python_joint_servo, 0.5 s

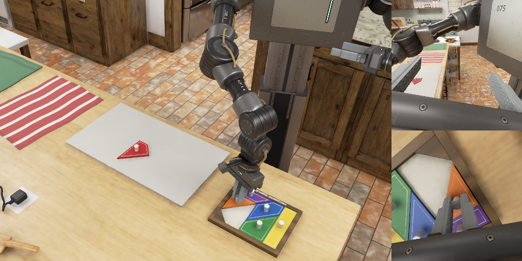R joints 76 3 -105 48 -69 -10 1, 635 -140 33, 13 -12 -98, -70 -72 -1, 14. L joints 48 39 -25 122 -61 44 -123, 366 99 435, -41 -91 -7, -88 41 -25, 110. Torso joints 927. Camera 1509 -152 1006, -76 -11 -64, -17 98 3
right.servo_j([1.330, 0.059, -1.832, 0.839, -1.203, -0.178, 0.016])
right.gripper.move(0.014)
left.servo_j([0.833, 0.687, -0.435, 2.134, -1.057, 0.765, -2.141])
left.gripper.move(0.110)
torso.move(0.927)

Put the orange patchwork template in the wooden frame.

right.servo_j([1.331, 0.059, -1.831, 0.843, -1.206, -0.179, 0.018])
right.gripper.move(0.027)
left.servo_j([0.833, 0.687, -0.434, 2.135, -1.056, 0.764, -2.140])
